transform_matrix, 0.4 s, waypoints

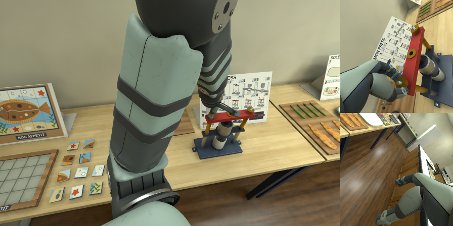R 444 -221 1182, 0 0 -100, 91 -42 0, 81, tips 13 -8 103, 20 86 105, 5 88 106, -9 34 55. L 411 370 1122, 0 0 -100, -79 -62 0, 21, tips 14 -20 104, 20 -55 105, 5 -54 106, -9 -36 47. Base. Head 65 46. Camera 87 73 1553, 29 63 -72, 91 -42 0
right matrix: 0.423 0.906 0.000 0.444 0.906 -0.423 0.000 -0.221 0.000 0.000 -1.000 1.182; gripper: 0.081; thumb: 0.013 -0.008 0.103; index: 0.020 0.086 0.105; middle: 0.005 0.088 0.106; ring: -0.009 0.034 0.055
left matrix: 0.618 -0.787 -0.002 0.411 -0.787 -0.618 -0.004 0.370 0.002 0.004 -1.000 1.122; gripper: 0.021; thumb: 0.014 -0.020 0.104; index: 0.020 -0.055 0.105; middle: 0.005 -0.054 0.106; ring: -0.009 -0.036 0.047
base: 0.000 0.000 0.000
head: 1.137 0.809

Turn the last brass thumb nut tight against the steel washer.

right matrix: 0.423 0.906 0.001 0.444 0.906 -0.423 -0.001 -0.220 -0.001 0.001 -1.000 1.182; index: 0.020 0.088 0.106; middle: 0.005 0.088 0.105; ring: -0.009 0.033 0.055
left matrix: -0.131 -0.991 -0.003 0.413 -0.991 0.131 -0.001 0.369 0.001 0.003 -1.000 1.123; gripper: 0.007; thumb: 0.012 -0.040 0.098; index: 0.019 -0.047 0.103; middle: 0.005 -0.043 0.101
